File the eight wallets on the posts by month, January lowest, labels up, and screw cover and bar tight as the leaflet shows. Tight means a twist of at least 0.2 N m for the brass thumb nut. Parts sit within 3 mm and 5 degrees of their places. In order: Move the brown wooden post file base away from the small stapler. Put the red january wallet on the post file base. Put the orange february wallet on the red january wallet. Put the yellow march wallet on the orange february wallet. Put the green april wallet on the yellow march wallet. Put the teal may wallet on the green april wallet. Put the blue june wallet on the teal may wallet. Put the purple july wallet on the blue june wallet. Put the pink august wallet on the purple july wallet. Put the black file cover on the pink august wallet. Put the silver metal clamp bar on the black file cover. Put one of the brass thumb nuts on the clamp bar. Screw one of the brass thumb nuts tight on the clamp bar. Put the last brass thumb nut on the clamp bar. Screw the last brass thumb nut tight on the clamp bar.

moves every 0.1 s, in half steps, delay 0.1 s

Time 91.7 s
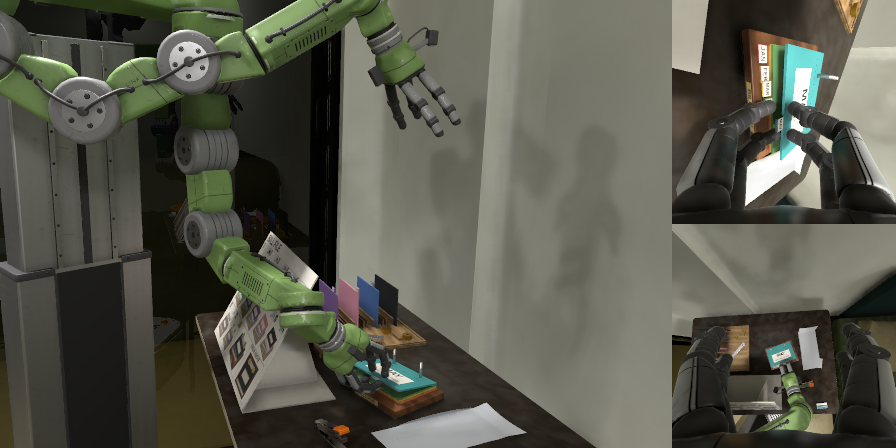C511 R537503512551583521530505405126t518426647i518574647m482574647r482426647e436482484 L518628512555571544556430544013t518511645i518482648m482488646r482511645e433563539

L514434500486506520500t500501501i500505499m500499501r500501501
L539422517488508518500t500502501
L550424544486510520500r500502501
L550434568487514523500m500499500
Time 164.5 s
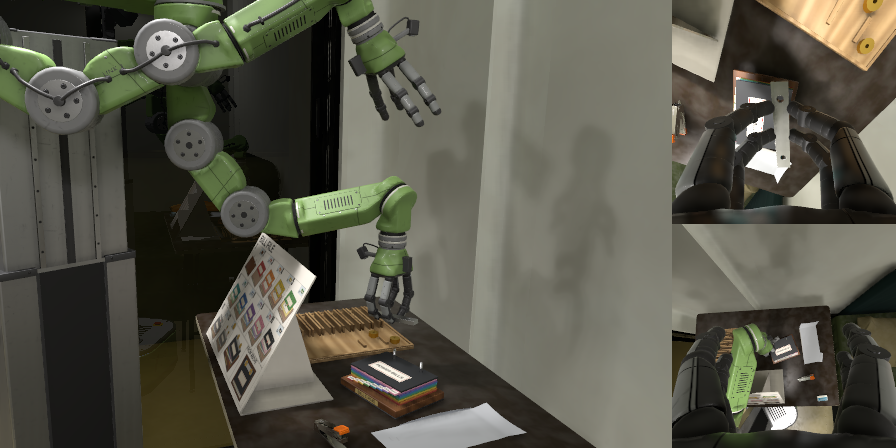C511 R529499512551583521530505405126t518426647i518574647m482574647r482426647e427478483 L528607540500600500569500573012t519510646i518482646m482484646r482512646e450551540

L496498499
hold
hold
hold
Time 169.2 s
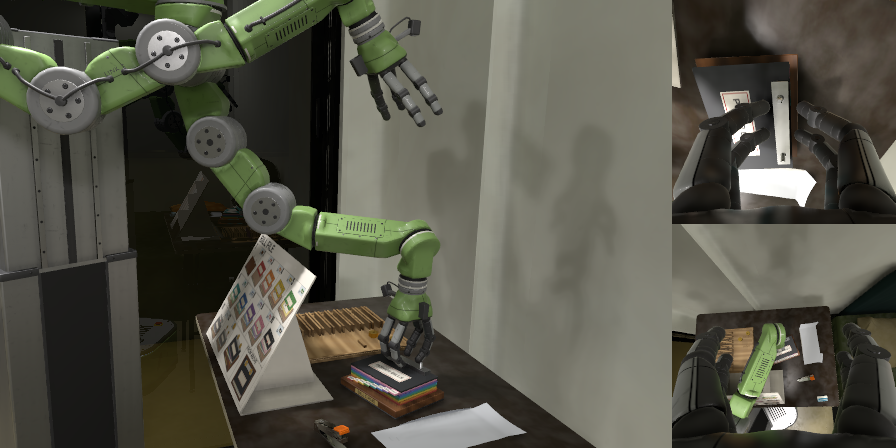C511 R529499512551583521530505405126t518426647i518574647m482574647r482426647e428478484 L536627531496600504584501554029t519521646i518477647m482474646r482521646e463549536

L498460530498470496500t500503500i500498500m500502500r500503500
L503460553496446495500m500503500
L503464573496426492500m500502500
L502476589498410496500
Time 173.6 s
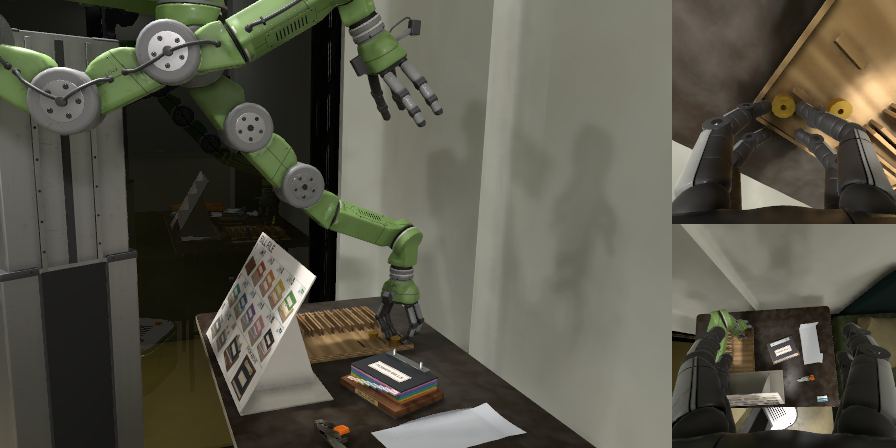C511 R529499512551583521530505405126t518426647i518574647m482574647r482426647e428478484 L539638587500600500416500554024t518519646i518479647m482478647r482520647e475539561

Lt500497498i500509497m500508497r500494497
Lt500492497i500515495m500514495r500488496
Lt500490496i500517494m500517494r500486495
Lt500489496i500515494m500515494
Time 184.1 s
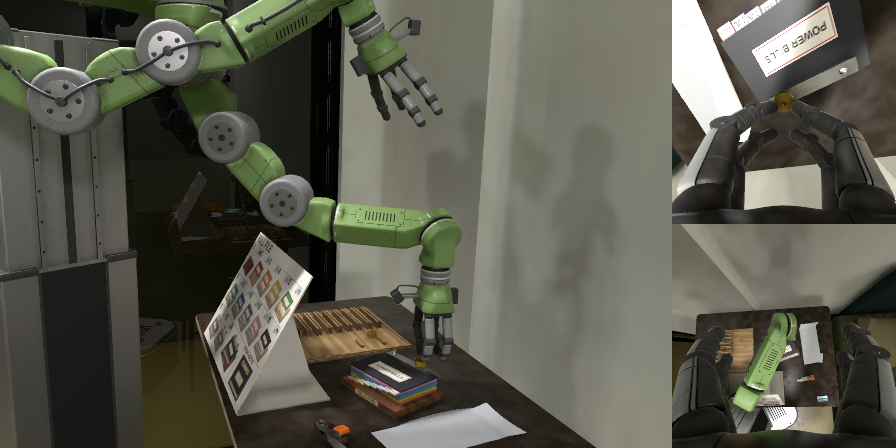C511 R529499512551583521530505405126t518426647i518574647m482574647r482426647e428478484 L547620522500600500474500597014t518515647i518485647m482485646r482515647e472544533

L485498514500380500500
L482498512500380500500
L482498509500380500500
L482498505500384500500
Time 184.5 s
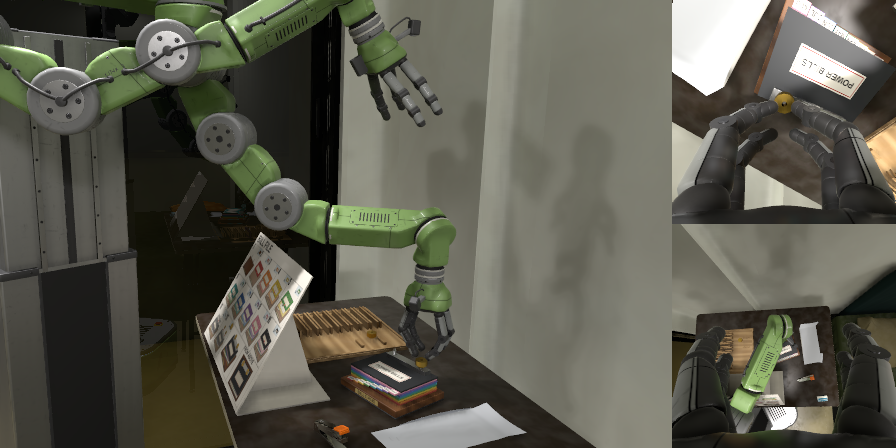C511 R529499512551583521530505405126t518426647i518574647m482574647r482426647e428478484 L545620525500600500408500540014t518515647i518485647m482485646r482515647e469546534

L482504502500402500500
L487506498500430500500
L496508499500484500500
L504508501500538500500
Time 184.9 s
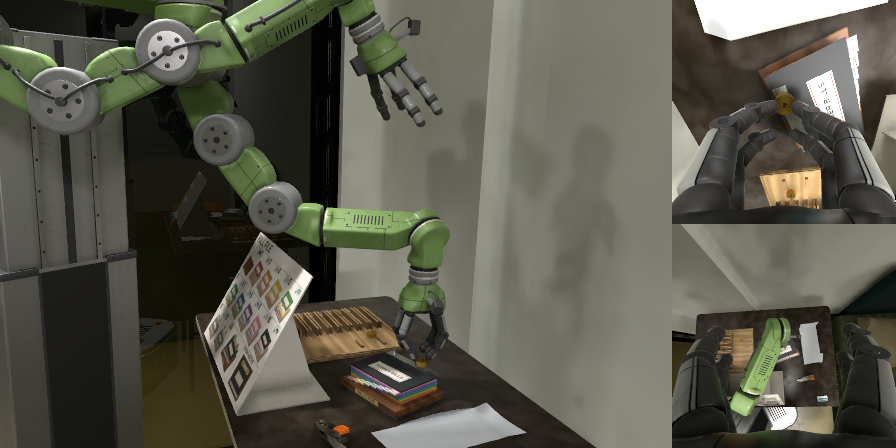C511 R529499512551583521530505405126t518426647i518574647m482574647r482426647e428478484 L542621525500600500402500480013t518515647i518486647m482485646r482515647e466548535

L510508500500582500500
L511508498500608500500
L512508494500620500500i500498501
L511508491501622498500
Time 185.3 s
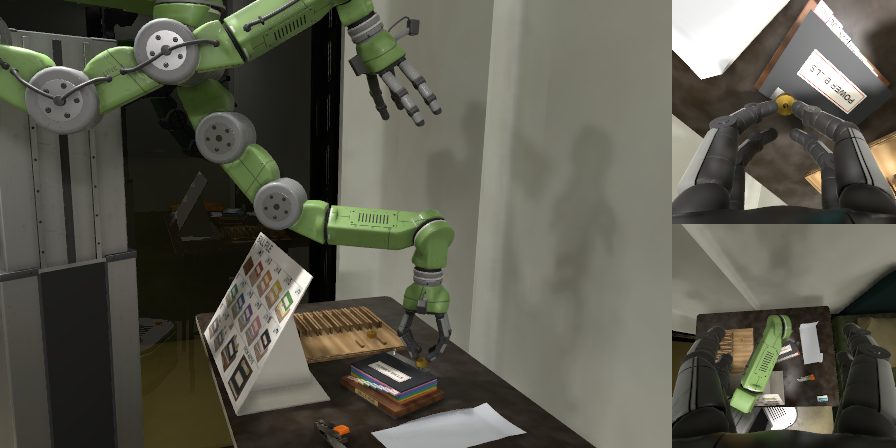C511 R529499512551583521530505405126t518426647i518574647m482574647r482426647e428478484 L545621525500600499409500541014t519515647i518486646m482485646r482515647e469546534

L508508488501622498500
L505508486501622498500
L501508484503624499500
L500508483503624499500i500498501
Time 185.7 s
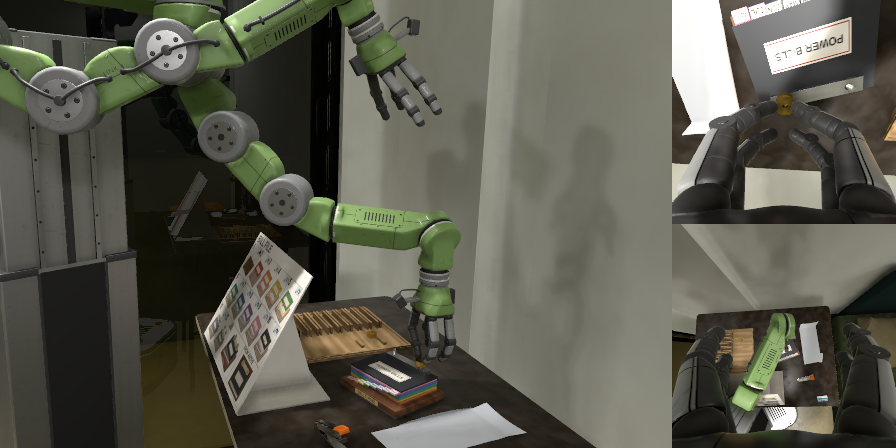C511 R529499512551583521530505405126t518426647i518574647m482574647r482426647e428478484 L547621522500600499474501597014t519515646i518485646m482485646r482515647e472544533

L494508484500622500500
L491508484500622500500
L486508485500622500500t499501500
L484508489501622498500i500500501
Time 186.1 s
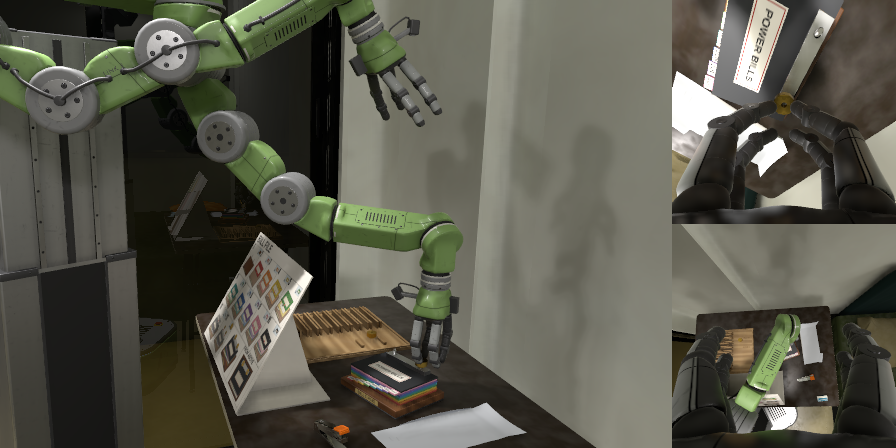C511 R529499512551583521530505405126t518426647i518574647m482574647r482426647e428478484 L547621518499600500558500581014t519514646i518484646m482485646r482515647e473543531

L481508492499624497500
L478508497498624499500
L477508501500622500500
L478508504500622500500i500502501
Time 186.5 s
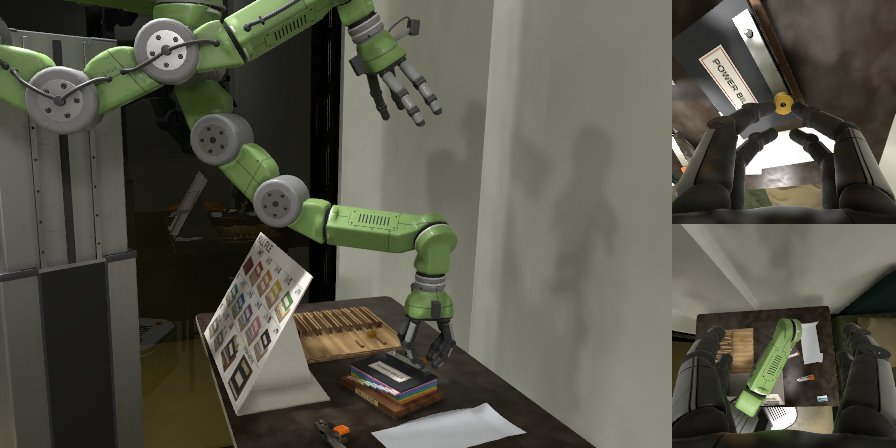C511 R529499512551583521530505405126t518426647i518574647m482574647r482426647e428478484 L543621516500600500600500505016t518515646i518483646m482485646r482515647e470544531

L479508510500624500500t501500500e479514505
L481508514498624499500i500502501e480514508
L484508516498624499500i500502501e484510509
L489508516500624500500e490504508
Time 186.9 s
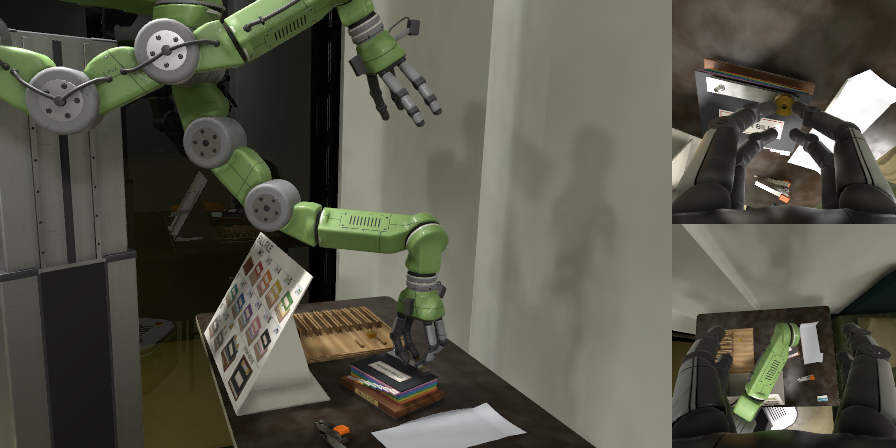C511 R529499512551583521530505405126t518426647i518574647m482574647r482426647e428478484 L540621518500600500567500426015t519515646i518485646m482485646r482515647e465546532

L490508518500622500500e494504508
L495508518499622502500e497502508
L499508519499622502500
L503508517499620502500
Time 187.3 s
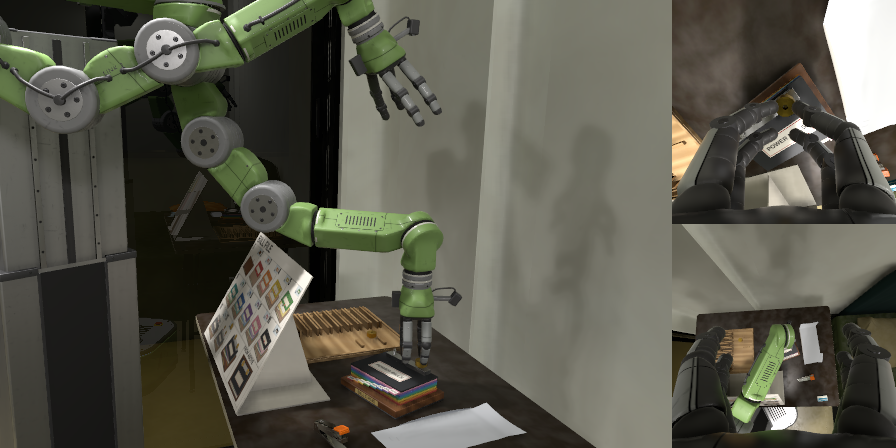C511 R529499512551583521530505405126t518426647i518574647m482574647r482426647e428478484 L539621522501600500484501401014t519516646i518486646m482485646r482515647e463547533

L504508512499600502500t500499500
L502508508501576503500t500498500i500499502
L499508504502544501500i500498502
L496508502
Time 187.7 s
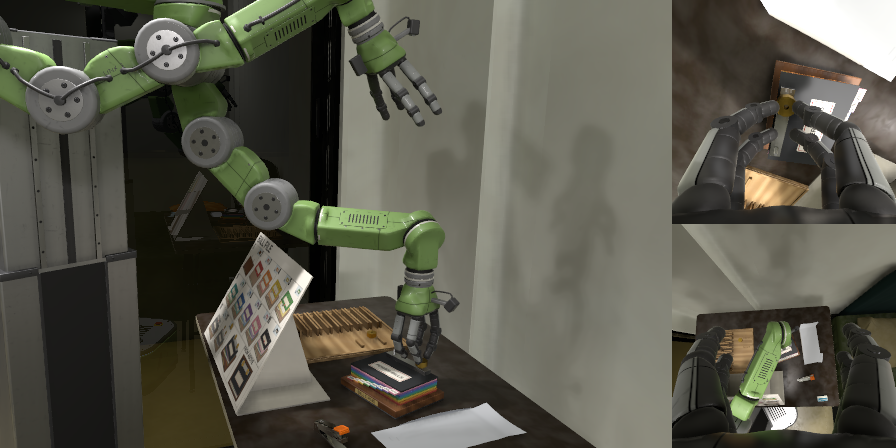C511 R529499512551583521530505405126t518426647i518574647m482574647r482426647e428478484 L540621524501600500428500431013t519516647i518487646m482485646r482515647e464546534

hold
L494508501501502503500t499498500i500497501
hold
Lt499498500i500497501
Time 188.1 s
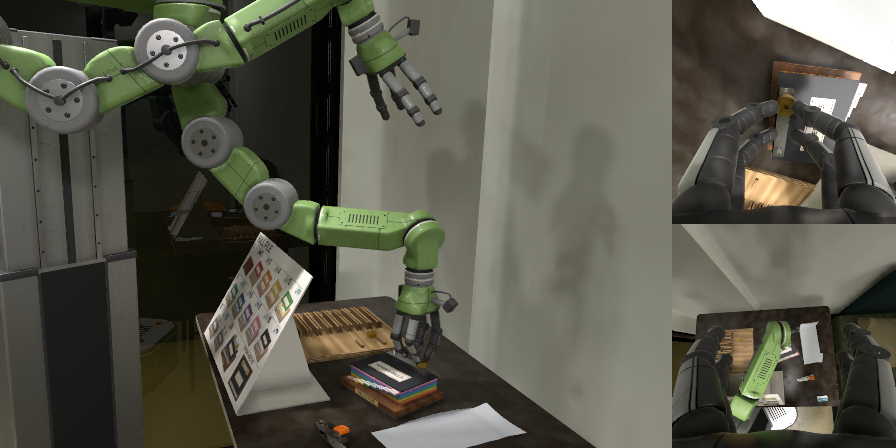C511 R529499512551583521530505405126t518426647i518574647m482574647r482426647e428478484 L540621524501600500426500433013t518515647i518486647m482485646r482515647e464546534

Lt500498500
Li500497502
L494506501502496501500
L494496498502474501500t500498499
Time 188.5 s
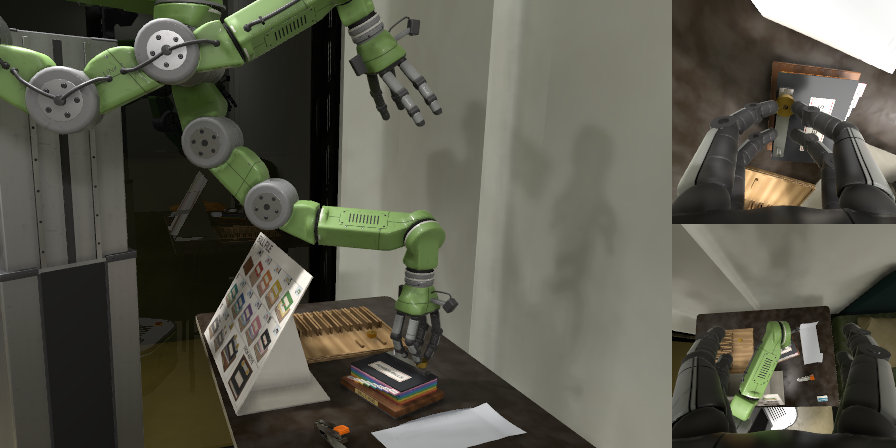C511 R529499512551583521530505405126t518426647i518574647m482574647r482426647e428478484 L540621524501600500426500433013t518515647i518486647m482485646r482515647e464546534

L491490496501446503500i500497501
L491490489500416500500
L491492484500392500500t500501500i500501499
L491496482500382500500
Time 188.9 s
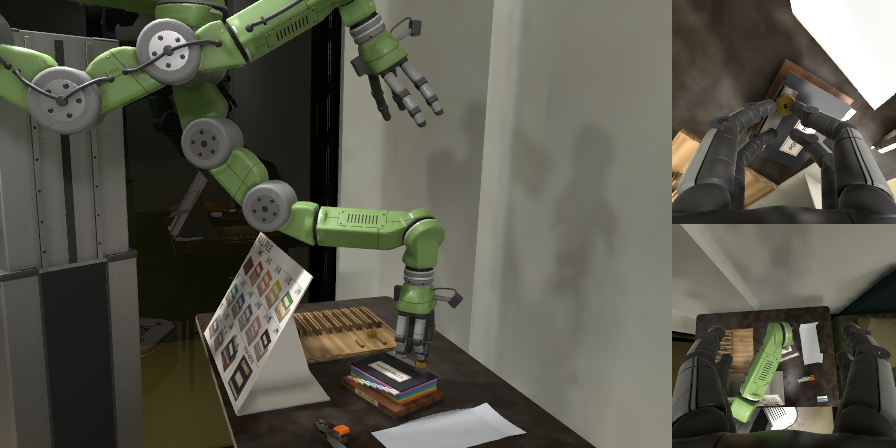C511 R530499512551584521530505405126t518426647i518574647m482574647r482426647e428478484 L539620522500600500465500406014t518513646i518483648m482485646r482515647e463547534

L495496482500380500500i500502499
L501498484500380500500t500501500
L507498483500380500500
L510500485500380500500
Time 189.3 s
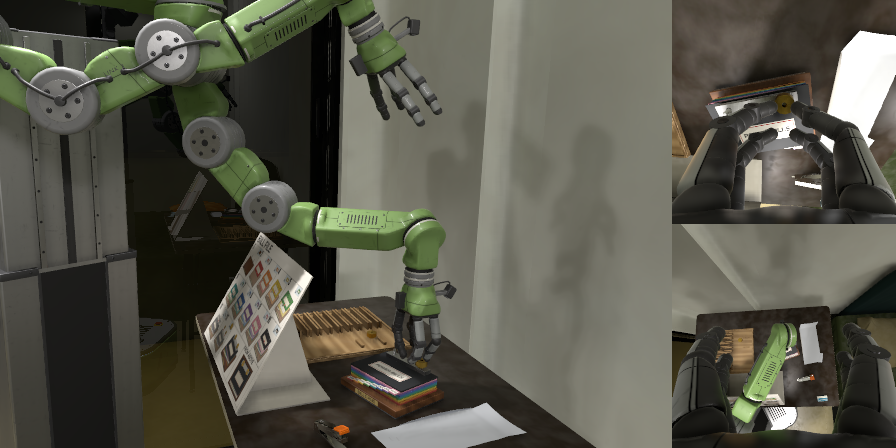C511 R529499512551583521530505405126t518426647i518574647m482574647r482426647e428478484 L539620519500600500551500414014t518515646i518485647m482485646r482515647e463547533

L512498489500380500500
L512498494500380500500
L512496496500380500500
L514496500500380500500
